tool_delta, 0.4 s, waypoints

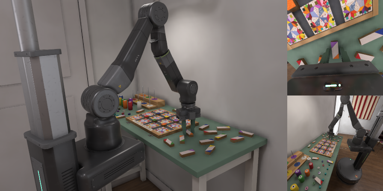R 197 459 1056, 0 100 0, 96 0 28, 34. Base. Camera 478, -1 24 97, 100 6 0

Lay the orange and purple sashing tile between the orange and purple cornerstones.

R500500499500500500466 B500500500
